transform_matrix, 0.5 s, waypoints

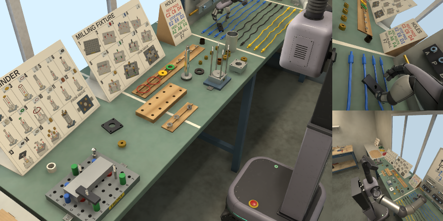R 574 -347 891, 0 0 -100, 79 61 0, 37, tips 13 14 104, 20 64 105, 5 64 105, -8 34 55. Base. Camera -220 1324 1819, 43 -63 -65, -83 -56 -1
matrix: -0.611 0.791 0.002 0.574 0.791 0.611 -0.003 -0.347 -0.003 0.000 -1.000 0.891; gripper: 0.037; thumb: 0.013 0.014 0.104; index: 0.020 0.064 0.105; middle: 0.005 0.064 0.105; ring: -0.008 0.034 0.055
base: 0.000 0.000 0.000

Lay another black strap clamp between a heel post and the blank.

matrix: -0.611 0.792 0.002 0.580 0.792 0.611 -0.003 -0.356 -0.003 0.000 -1.000 0.853; gripper: 0.038; thumb: 0.012 0.013 0.104; index: 0.020 0.065 0.105
